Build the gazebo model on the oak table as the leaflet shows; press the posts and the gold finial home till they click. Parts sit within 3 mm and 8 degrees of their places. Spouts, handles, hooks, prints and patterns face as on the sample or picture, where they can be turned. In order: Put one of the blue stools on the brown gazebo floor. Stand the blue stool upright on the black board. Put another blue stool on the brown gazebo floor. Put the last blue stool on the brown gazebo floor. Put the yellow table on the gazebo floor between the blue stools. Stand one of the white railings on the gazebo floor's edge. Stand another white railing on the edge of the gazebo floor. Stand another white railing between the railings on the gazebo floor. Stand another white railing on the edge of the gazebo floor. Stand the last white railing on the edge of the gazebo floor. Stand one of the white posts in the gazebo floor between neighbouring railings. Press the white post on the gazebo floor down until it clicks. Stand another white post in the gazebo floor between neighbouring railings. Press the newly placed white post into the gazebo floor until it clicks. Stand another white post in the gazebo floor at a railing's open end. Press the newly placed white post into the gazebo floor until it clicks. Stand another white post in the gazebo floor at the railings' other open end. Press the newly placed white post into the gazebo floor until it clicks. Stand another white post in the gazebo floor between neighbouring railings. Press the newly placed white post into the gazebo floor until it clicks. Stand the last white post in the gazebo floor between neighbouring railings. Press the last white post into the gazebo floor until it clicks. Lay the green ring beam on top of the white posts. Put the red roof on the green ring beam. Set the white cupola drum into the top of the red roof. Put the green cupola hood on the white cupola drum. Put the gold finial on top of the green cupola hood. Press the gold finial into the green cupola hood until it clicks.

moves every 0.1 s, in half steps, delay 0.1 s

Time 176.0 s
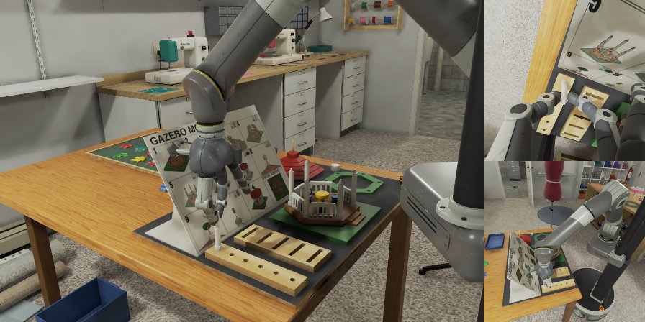C520 R484603459500600500535500594008t500483675i530619661m500514677r470619662e550474416

Rt500507498i500492506r500492506
Ri500492505r500492505
R502498499i500492505r500492505
R502486499i500492505r500492505
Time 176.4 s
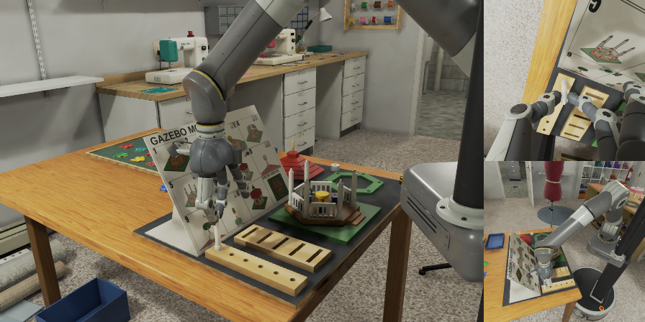C520 R484603459500600500535500594008t500483675i530609669m500514677r470608669e550474416

R502470501i500492505r500492505
R508448508i500492504r500493504
R521434517
R545440533
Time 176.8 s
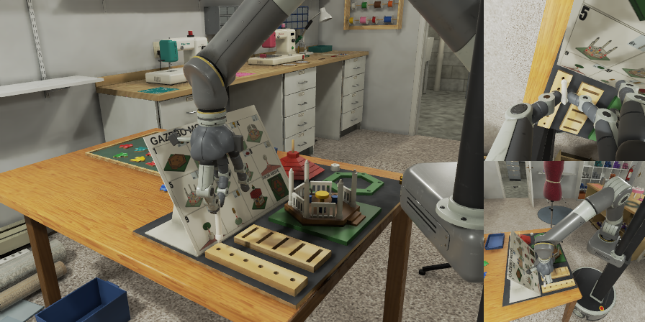C520 R486595460499600500535500594008t500483675i530599675m500515677r470600675e554471416

R566456550i500497501
R577476562
R582488564
R584492564
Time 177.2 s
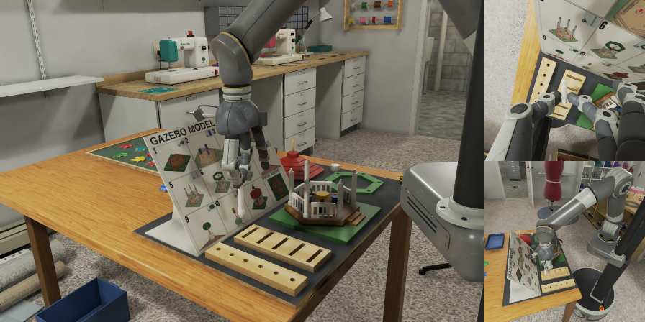C520 R501586472499600500535500594008t500484675i530595676m500515677r470599675e564463419

R585492566501500498500
R585492566e530486517
R585492566e528488517
R585490566e529488521
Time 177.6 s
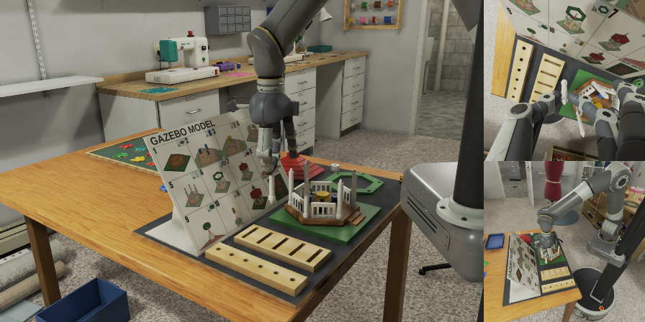C520 R519585486500600501534500594008t500484675i530595676m500515677r470599675e572459425

R585490566
R585492566
R585492566502500499500
R585492566
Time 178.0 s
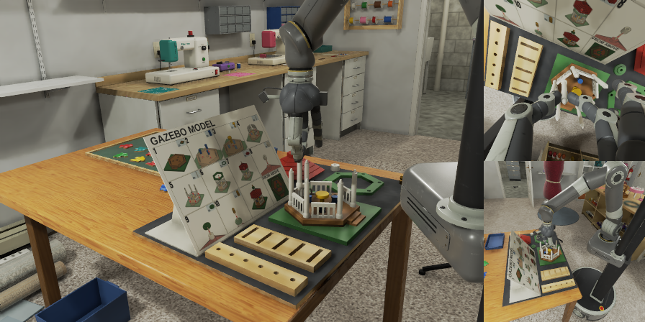C520 R538583501500600501535500594008t500484675i530595676m500515677r470599675e578457430

R584492564
R582494564
R577498562
R561518547
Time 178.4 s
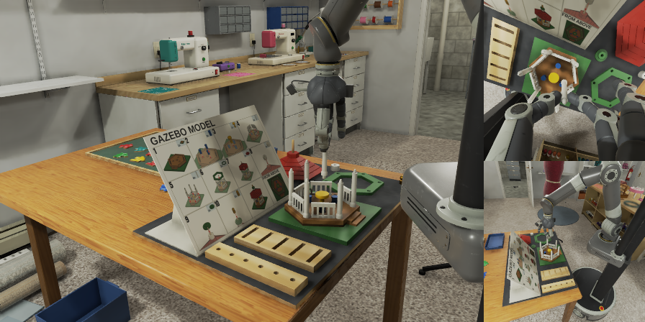C520 R557581516500600501535499594008t500484675i530595676m500515677r470599675e583456437

R542538532
R521540517
R506530507
R500516500
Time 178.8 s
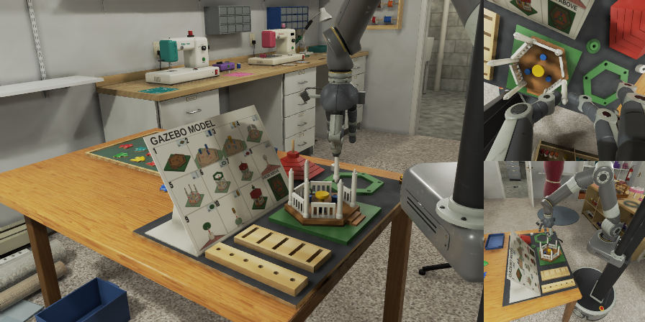C520 R565588522500600501535499594008t500484675i530595676m500515677r470599675e582459444

R499504498502500499500
R499500498
hold
R500502500
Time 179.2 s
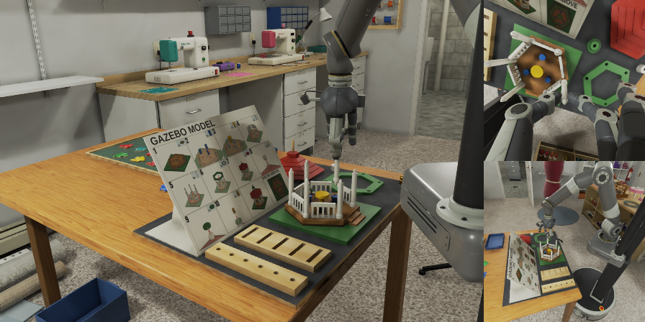C520 R565590522500600502535498594008t500484675i530595676m500515677r470599675e581460445

R500510500
R500520500
R500528500498500501500
R500532500
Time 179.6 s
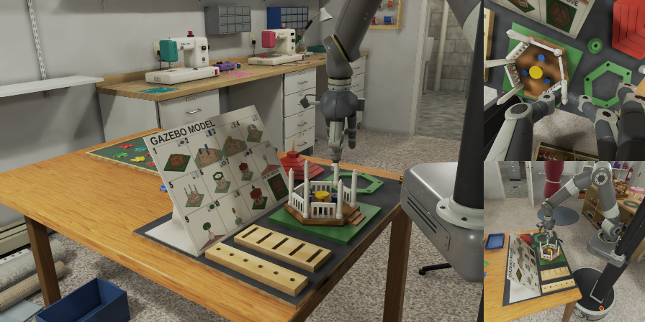C520 R565593522500600501535499594008t500484675i530595676m500515677r470599675e580461446

R502528499e484514511
R500520500
R500514500
R502512499
